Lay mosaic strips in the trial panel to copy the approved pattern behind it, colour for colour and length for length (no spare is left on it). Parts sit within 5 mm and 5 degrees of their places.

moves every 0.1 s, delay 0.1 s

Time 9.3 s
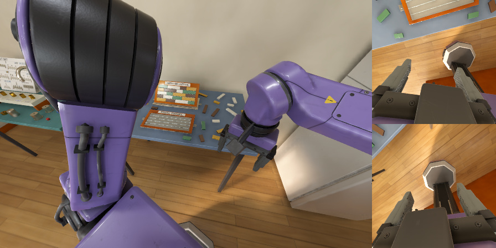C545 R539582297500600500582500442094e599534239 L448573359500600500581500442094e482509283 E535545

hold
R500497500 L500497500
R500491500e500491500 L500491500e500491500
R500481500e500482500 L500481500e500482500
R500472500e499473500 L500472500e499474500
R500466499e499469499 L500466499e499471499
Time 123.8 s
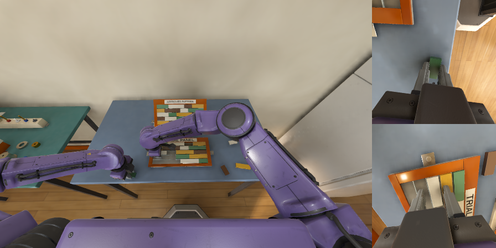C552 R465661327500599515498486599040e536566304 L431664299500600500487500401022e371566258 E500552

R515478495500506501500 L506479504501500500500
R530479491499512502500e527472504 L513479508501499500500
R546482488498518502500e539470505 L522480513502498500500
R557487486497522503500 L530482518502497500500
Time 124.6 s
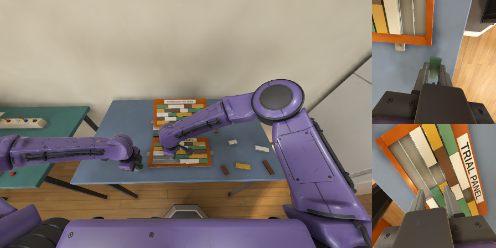C552 R488652321499599512530489595040e554550305 L443653306499600504490504401022e377557270 E500552

R566500482496526502500e549480491 L539498522503497499500e533490540
R566501482496526502500e548481488 L539500522503497499500e535492538
R566502482496526501500e547483486 L539501523504497499500e536494535
R566503482496526501500e547485483 L539502522504496499500e536497533
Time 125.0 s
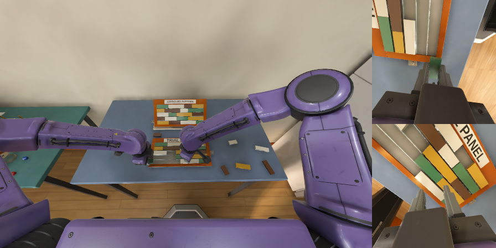C552 R508652316499600508555494583040e569543302 L455653313499600507494507400022e388552283 E500552

R565503482496525501500e547487481 L539503522504496499500e537499530
R565504482496525501500e548489479 L538504521504497499500e537501528
R565504482496525501500e548491476 L538504522503497500500e537502526
R564505483496525500500e547494474 L538504521503497500500
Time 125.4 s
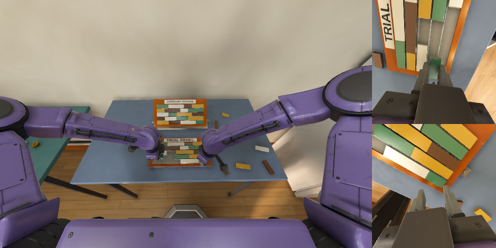C552 R529653310499600504575498566040e584538297 L467654320500599511498511401022e399551293 E500552

R561505484497524500500e544496473 L536505520503497499500
R553506486497521499500e537499476 L532505517503497499500
R543506488498517499500 L525505514503498499500
R530506491498512499500 L517505510
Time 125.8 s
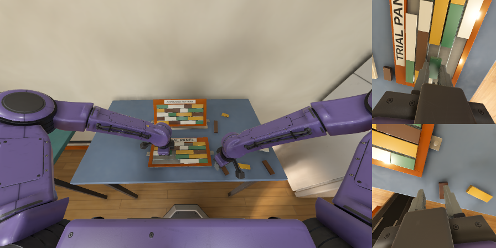C552 R546655306499600501589500545040e598537288 L477655326499599513501513401022e410553300 E500552

hold
hold
R502501499500501500500
hold
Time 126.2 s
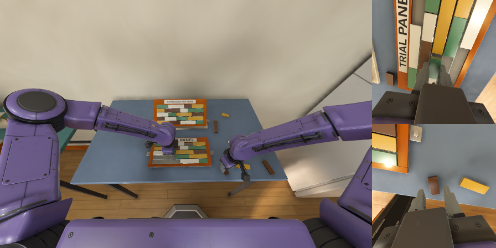C552 R552656304500600500592500538040e603537285 L481656328500599515502515401022e414554302 E500552

hold
hold
R500506500 L500504500
R500512500 L500509501
R500517500 L500513501
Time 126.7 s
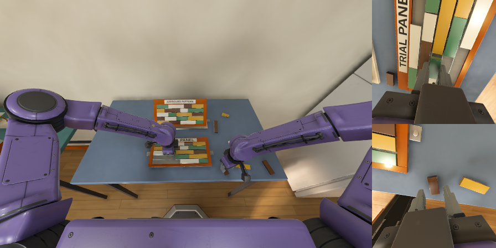C552 R552656304500600500593500538040e603537285 L481656328500599515502515401022e414554302 E500552

R500518500 L500514501
R500516500 L500511499
R500513500 L500507497
R500509500
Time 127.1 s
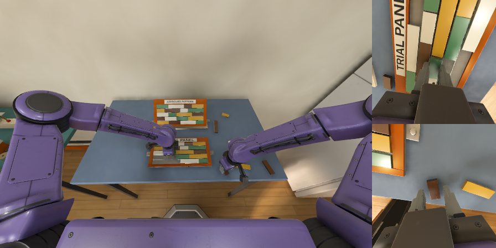C552 R553662304500600500593500538040e601540288 L481660328500599515502515401022e416556303 E500552

hold
R500503500
R500501500
hold
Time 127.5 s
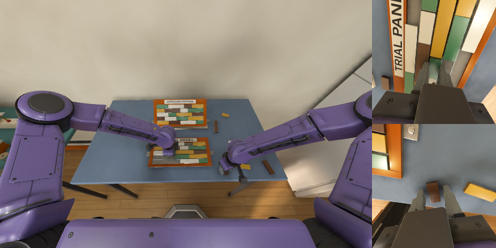C552 R553664304500600500593500538040e601541290 L481661327500599515502515401022e416556303 E500552

hold
R500500500500500500474 L500501499500500500518
Re501502500
hold
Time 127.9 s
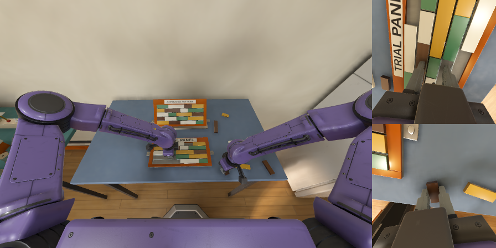C552 R553664304500600500593500538022e601541290 L481661327500599515502515401040e416556304 E500552

L500500500
R500498500 L500498500
R500492500 L500492500
R499485500500499500500 L498485500
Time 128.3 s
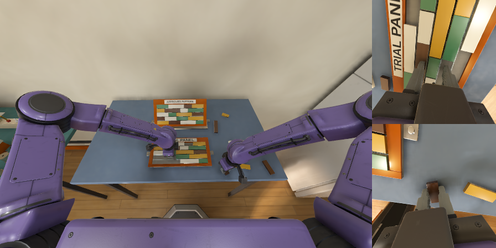C552 R553664304500600500593500538022e601542290 L481661327500599515502515401040e416556304 E500552

R494479504500496500500e503489491 L490480502499499500500e485491492
R488476508499491500500e501490493 L479478505499497499500
R479477515498485500500e494495501 L462480509498494499500
R472480521497480500500e489500508 L448483513497492499500
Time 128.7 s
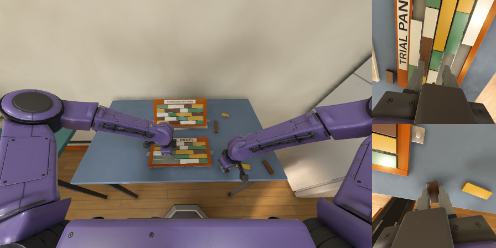C552 R551658305500600500591500542022e601539288 L477655328500599514503514401040e412554302 E500552

R467484525497476500500e484505514 L438487515496491499500
R465488527497475501500e482510517 L434490516496490499500
R465492527497475501500e481513519 L433493516496490499500
R466495527497475502500 L433495515496490499500
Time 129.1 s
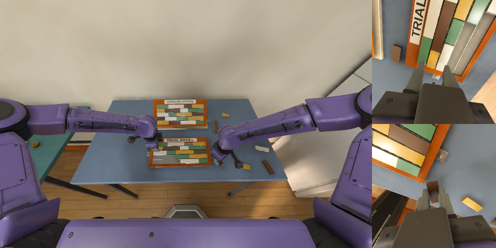C552 R541653313500600496578502563022e598539291 L459651333500599511513511401040e399553293 E500552

R466498527497475502500 L433497515495490499500
R465499528497475502500 L433498515495490500500e471509472
R465501528497475502500 L432498516496489500500e475510474
R464502528497475502500 L433499516496490500500e478511476
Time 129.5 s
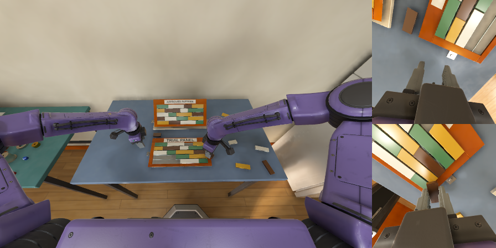C552 R531652321500600493558506581022e591544297 L439650338500600506523506403040e387555284 E500552

R465503527497475503500 L435499515496490500500e482509479
R465504527497475503500 L440499514496491500500e487509485
R466504527497475503500 L449499512497492500500
R466505527498475503500 L461500509498494501500
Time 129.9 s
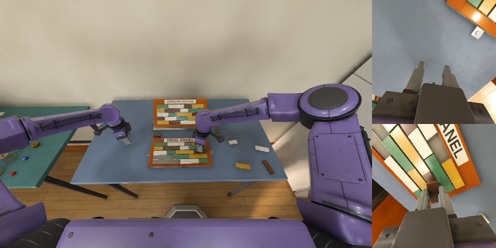C552 R520653330500599489534510593022e583551303 L419650342500600502533501406040e381558277 E500552

R467505526498476503500 L475500506499496501500
R469505524498478503500
R474505520498482503500
R480505515499486503500
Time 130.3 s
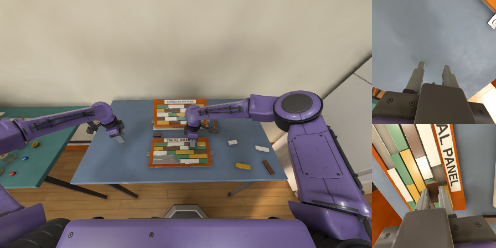C552 R510655338501599486509514599022e574559307 L411650344500600500537500407040e380559275 E500552

R488504510499491502500
hold
R498501502
hold
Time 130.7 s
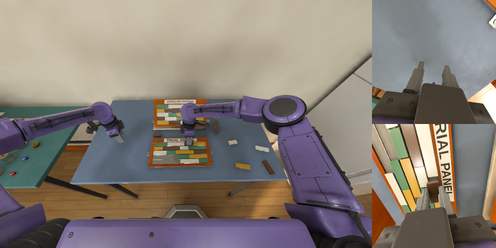C552 R506656341500599485499515599022e569564308 L411650344500600500537500407040e379559275 E500552

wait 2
R499502499
R498505499
R498508499e498507501
R499510500e499509501
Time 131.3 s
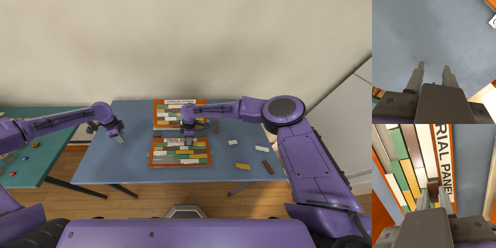C552 R506656341500599485499515599022e568564308 L411650344500600500537500407040e379559275 E500552

R500511500
R500512500
R500510501
R500507502
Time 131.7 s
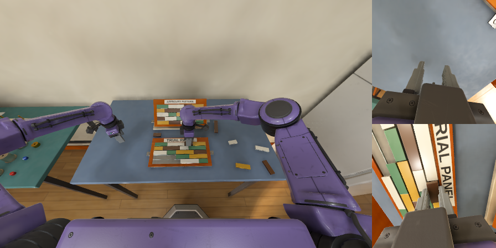C552 R505660341500599485499515599022e568567309 L411650344500600500537500407040e379559275 E500552

hold
R500502501
R500501501501500500500
hold
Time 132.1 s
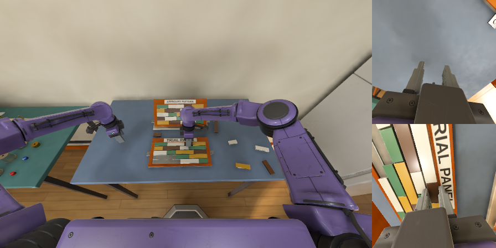C552 R505661341500599485499515599022e567568309 L411650344500600500537500407040e379559275 E500552

hold
hold
R501500501500500500518
hold
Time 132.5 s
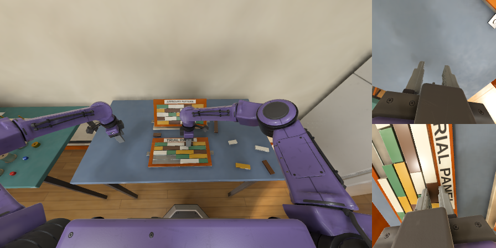C552 R505662341500599485499515599022e567568309 L411650344500600500537501407040e379559275 E500552

hold
hold
R500500501
R500494501
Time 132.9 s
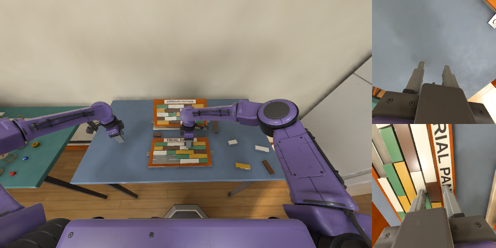C552 R505661342500599485499515599039e567568309 L411650344500600500537501407040e379559275 E500552

R501487501
R510480499
R522477498501501500500
R540479496502503500500e540481492
